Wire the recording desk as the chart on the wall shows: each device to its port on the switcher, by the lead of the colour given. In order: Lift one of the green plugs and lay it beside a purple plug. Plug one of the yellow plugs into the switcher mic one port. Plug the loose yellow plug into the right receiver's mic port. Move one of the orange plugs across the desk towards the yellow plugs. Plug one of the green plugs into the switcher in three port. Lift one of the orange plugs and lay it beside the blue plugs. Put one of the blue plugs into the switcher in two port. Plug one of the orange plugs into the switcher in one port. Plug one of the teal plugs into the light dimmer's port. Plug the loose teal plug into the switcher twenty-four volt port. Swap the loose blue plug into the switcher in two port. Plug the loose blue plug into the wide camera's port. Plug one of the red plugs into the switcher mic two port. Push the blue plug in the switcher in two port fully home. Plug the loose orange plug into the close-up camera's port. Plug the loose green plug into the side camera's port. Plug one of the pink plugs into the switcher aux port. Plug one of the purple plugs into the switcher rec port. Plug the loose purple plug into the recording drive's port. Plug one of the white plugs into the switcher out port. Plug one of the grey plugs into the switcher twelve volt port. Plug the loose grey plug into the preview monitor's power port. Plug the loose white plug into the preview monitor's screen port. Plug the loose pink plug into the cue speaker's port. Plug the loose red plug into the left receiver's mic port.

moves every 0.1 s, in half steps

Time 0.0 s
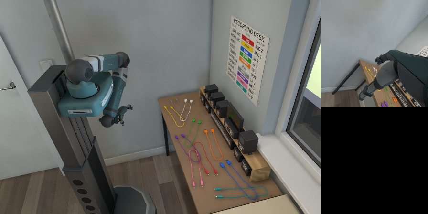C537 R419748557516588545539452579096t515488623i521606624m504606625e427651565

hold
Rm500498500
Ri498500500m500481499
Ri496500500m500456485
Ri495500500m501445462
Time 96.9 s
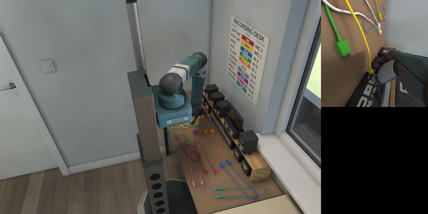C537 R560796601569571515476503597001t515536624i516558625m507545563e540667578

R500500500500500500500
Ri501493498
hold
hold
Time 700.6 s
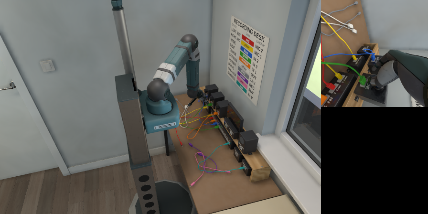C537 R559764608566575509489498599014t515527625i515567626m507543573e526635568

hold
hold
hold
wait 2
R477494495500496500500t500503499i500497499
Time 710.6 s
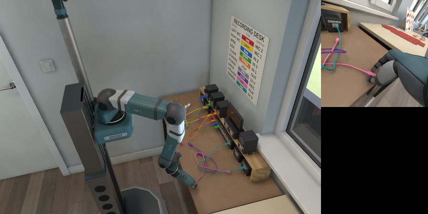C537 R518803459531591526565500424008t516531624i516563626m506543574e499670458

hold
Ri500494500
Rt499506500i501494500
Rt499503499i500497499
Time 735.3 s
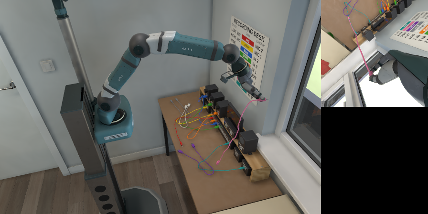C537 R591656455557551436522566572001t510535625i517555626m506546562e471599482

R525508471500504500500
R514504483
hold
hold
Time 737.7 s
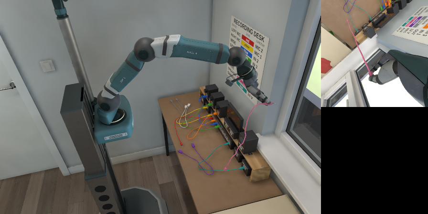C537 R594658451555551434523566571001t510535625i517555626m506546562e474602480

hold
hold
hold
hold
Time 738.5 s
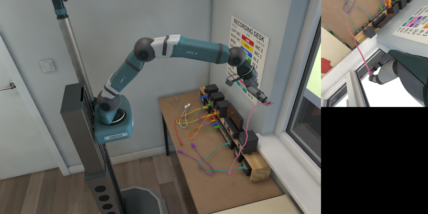C537 R594658451555551434523566571001t510535625i517555626m506546562e474602480

hold
hold
hold
hold
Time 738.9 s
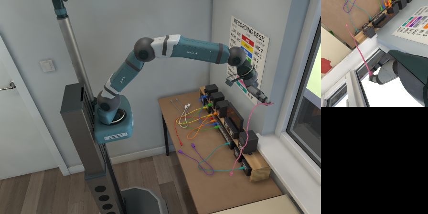C537 R594658451555551434523566571001t510535625i517555626m506546562e474602480

hold
hold
hold
hold
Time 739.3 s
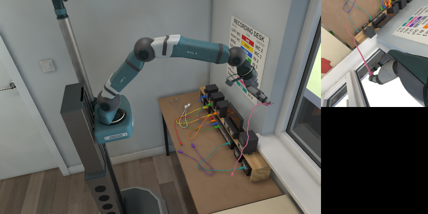C537 R594658451555551434523566571001t510535625i517555626m506546562e474602480

hold
hold
hold
hold
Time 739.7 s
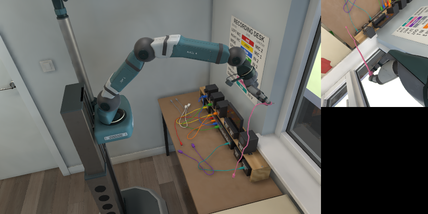C537 R594658451555551434523566571001t510535625i517555626m506546562e474602480

hold
hold
hold
hold
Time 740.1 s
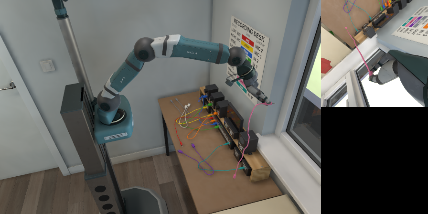C537 R594658451555551434523566571001t510535625i517555626m506546562e474602480

hold
hold
hold
hold
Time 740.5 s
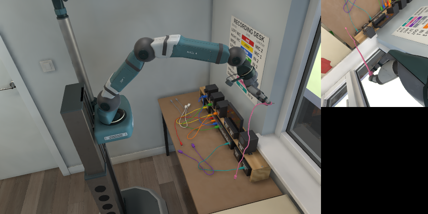C537 R594658451555551434523566571001t510535625i517555626m506546562e474602480

hold
hold
hold
hold
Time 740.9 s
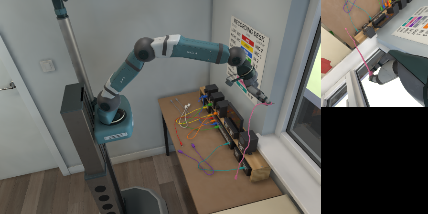C537 R594658451555551434523566571001t510535625i517555626m506546562e474602480

hold
hold
hold
hold
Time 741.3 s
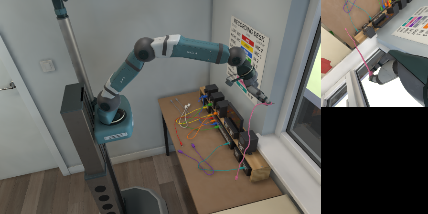C537 R594658451555551434523566571001t510535625i517555626m506546562e474602480

R509514496
R518528492
R521532491
R516524492500502500500
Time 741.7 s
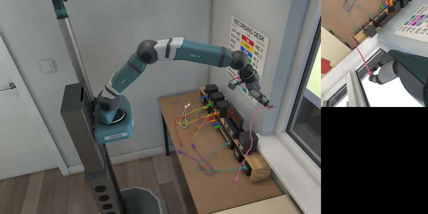C537 R597662450555551434523566571001t510535625i517555626m506546562e478605479

R507512496
R500504500
hold
hold
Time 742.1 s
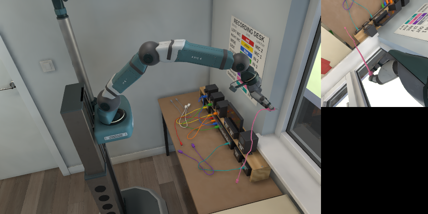C537 R598664449555551434523566571001t510535625i517555626m506546562e479606479

R500500500
hold
hold
hold
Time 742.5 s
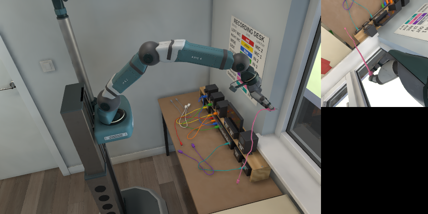C537 R598664449555551434523566571001t510535625i517555626m506546562e479606479

hold
R491518504
R482536508
R473544510500498500500
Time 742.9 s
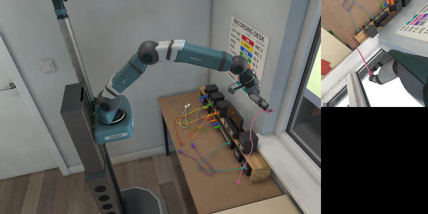C537 R596668450555552434523566571001t510535625i517555626m506546562e478605479

R467546511
R456544514
R444542519t503513496i501489496
R437538522500498500500t504515495i502488495
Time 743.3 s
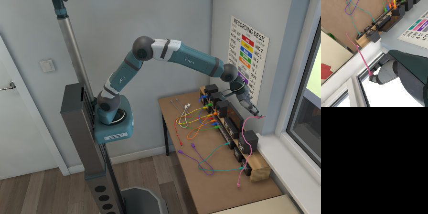C537 R587677453556551435523566571001t510535625i517555626m506546562e472600481

R433538523t504517494i502486494
R431538523500498500500t504518494i502484493
R428540524500498502500t505518493i502482492
R426542525500498502500t505519493i502481492
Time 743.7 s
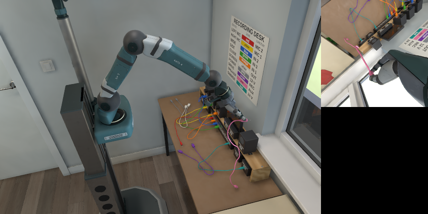C537 R572685458557551436522566572000t509536624i517556626m506546562e463594483

R424544525500498502500
R424548525500498500500
R424550527500496500500
R429556532500494502500
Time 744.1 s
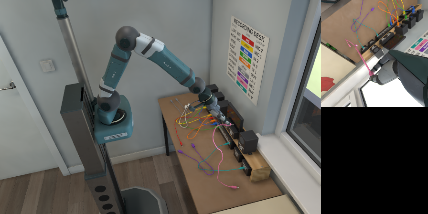C537 R556695463559551437520566572000t509536624i516555625m506546562e456590484

R437560538500492502500
R454570547500490500500t506517495i503484494
R472576555500488500500t505511497i501489496
R489578561500486500500t505509498i501491497
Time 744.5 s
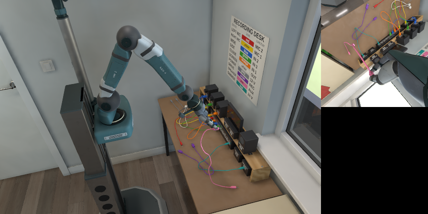C537 R546709472563550441515567573000t509536624i517556626m506546562e459591487

R503576566500484500500
R510576568499482498500t505512497i502489496
R512576569499482498500t505514496i502487495
R512576569499484498500t505516495i502485494
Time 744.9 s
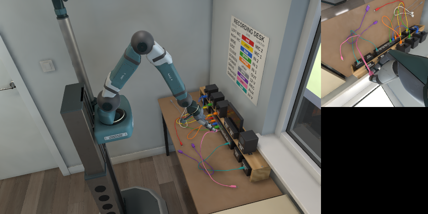C537 R548726486570549448507567574000t510535624i517556626m506546562e472600491

R512576569500484498500t505517494i502484493
R512576569500484498500t505519493i503482492
R512576569499484498500t505520493i503481492
R510576568499482498500
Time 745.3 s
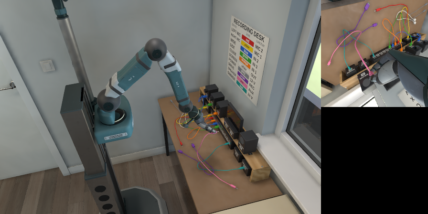C537 R551742499576548456500568574000t509537624i521554625m506546562e485612499

R510576568499484498500i498484493
R510576568500484498500t509516495
R512576569500484498500i496485493
R512576569500484498500
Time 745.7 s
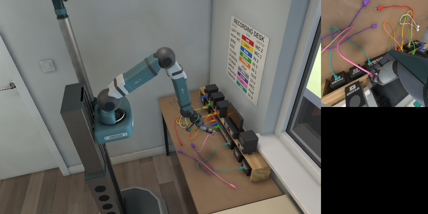C537 R554758513581546465493569572000t504538623i516554625m506546562e493627507

R510576568500486498500
R513576567502488499500
R516576563504492501500
R522576555509502504500t510519494
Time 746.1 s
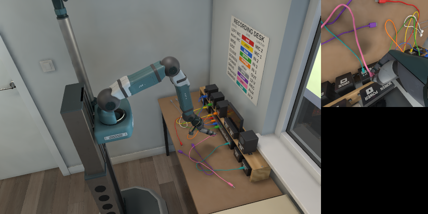C537 R557774527584546471487568572000t505537623i517554625m506546562e497643516

R529574544515514508500
R531566532520524513500
R534558522520528513500t509518494
R537550517516524512500
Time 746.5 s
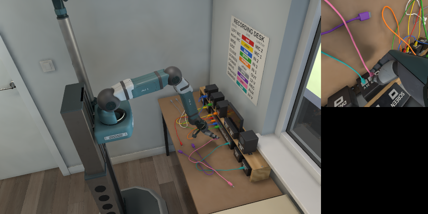C537 R564789533576556465494558581000t505537623i517554625m506546562e500658518

R539542516510518509500
R536526513507510504500
R529512509t508518494
R517504506t507516495i502486494
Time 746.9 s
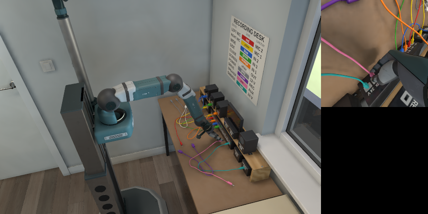C537 R571796535570560462500554584000t505537623i517554625m506546562e500668518

Rt507510498i501491497
Rt508508498i501493497
Rt508509498
hold
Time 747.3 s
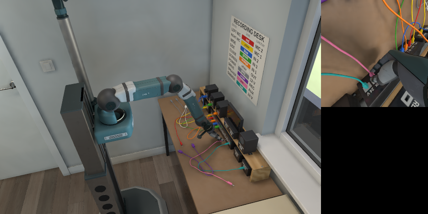C537 R572796535570560462500554584000t506536624i517555625m506546562e500669518

Ri501492498
hold
hold
R500500500500500500500
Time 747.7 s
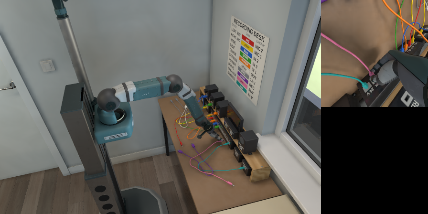C537 R572796535570560462499554584000t508536624i517556626m506546562e500668518

hold
R500500500500500498500
R502500500508506492500
R504502501516512485500
R504504501521516482500
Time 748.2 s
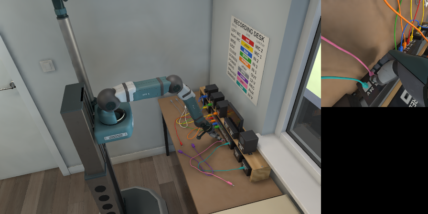C537 R573796536572558462506549587000t508536624i517556626m506546562e500669518

R504504501521514482500
R502502500513508489500
hold
hold
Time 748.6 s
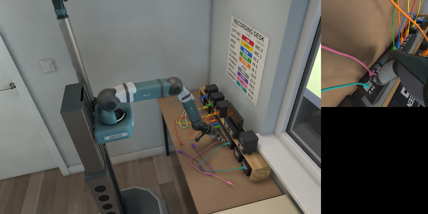C537 R573797536574556463516539591000t508536624i517556626m506546562e500672518

hold
hold
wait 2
R502500500491494510500
R501498502483490521500
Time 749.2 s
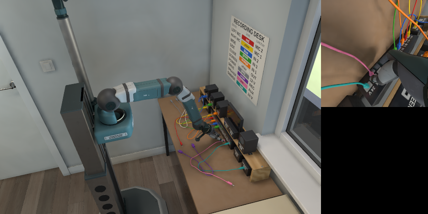C537 R573797536572558462511544589000t508536624i517556626m506546562e500672518

R501496502486492515500t504511497i501490496
R502498500t503512496i501488495
R500500500500500502500t504511497i501490496
Rt505510498i501491497
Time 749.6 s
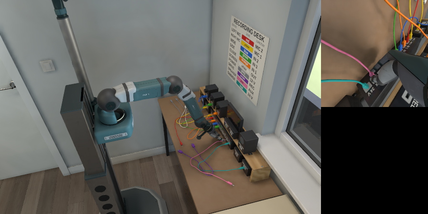C537 R573797536570560462507548587000t506536624i516555625m506546562e500670518

hold
hold
hold
R504500499
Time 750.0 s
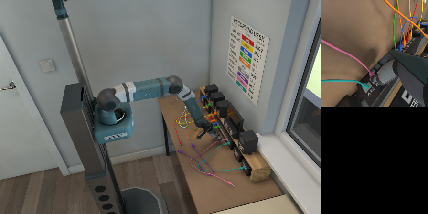C537 R573797536570560462507548588000t507536624i516555626m506546562e500670518

R509498498
R509498498
R508500500
R508500502500500500500
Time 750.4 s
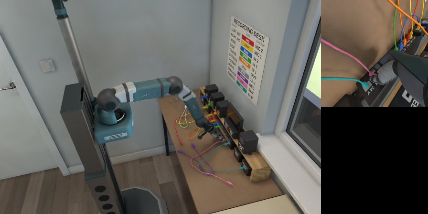C537 R575796536570560461507548587000t508535624i516555626m506546562e500671518

R508500502
R508498502t504512496i502489496
Rt503514495i502487495
Rt502516494i502486494
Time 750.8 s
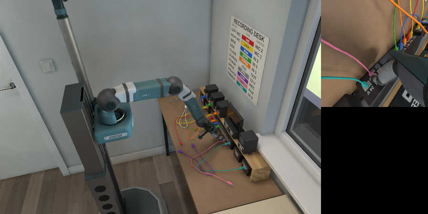C537 R576796536570560461507548587000t507535624i517555625m506546562e500671518

Rt502518494i502485494
Rt502520493i502483493
Rt503521493i503483493
Rt504519494
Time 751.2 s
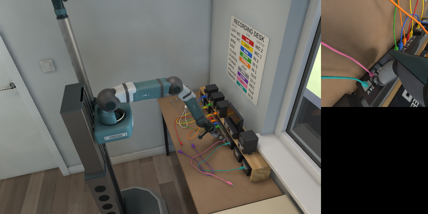C537 R576796536570560461507548587000t504537623i520552625m506546562e500671518

hold
Rt507516495i497490495
Ri495494497
Rt509514496i496493497
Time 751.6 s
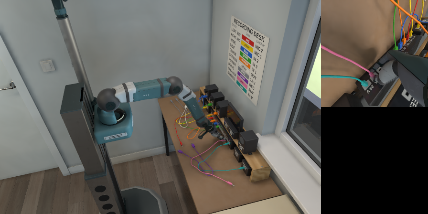C537 R576796536570560461507548587000t501541621i520551624m506546562e500671518

R501504502t511514496i499488495
hold
Rt512512497i501489495
Rt512510499i501493497
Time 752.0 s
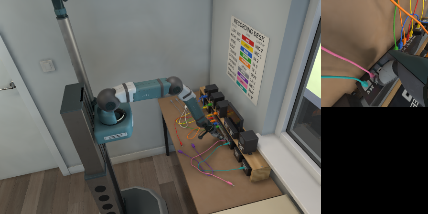C537 R576796536570560461507548587000t500539621i518550624m506546562e500671518

Rt513508499i500496498
Rt513506500i499498499
Rt512506500i499498499
Rt512506500m500499501
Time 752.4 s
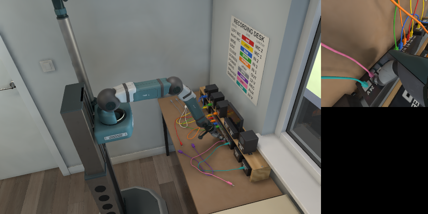C537 R576796536570560461507548587000t503536623i517553625m506546562e500671518

Ri500497499m500499502
Rt509506500m500499502
Rt507506499i500496499m500499502
Rt507506499m500499503
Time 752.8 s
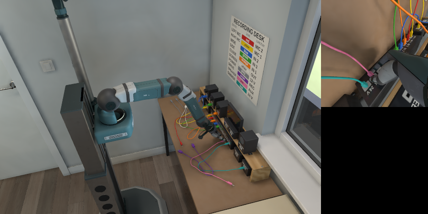C537 R576796536570560461507548587000t508535624i516555626m506544565e500671518

hold
Rm500500502
hold
hold
R500498500
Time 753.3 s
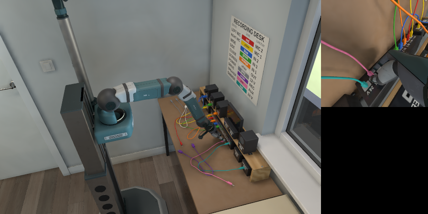C537 R576796536570560461507548587000t509535624i516556626m506544567e500671518

R501496502
hold
R504498501i501494498
R504500501
